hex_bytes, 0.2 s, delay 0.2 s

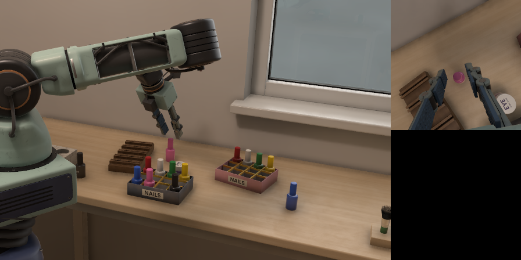R -51 533 1465, 26 86 44, 85 1 -53, 40. Camera 637, 2 34 94, 100 -4 0

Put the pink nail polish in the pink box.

7C27FE864800800800B59
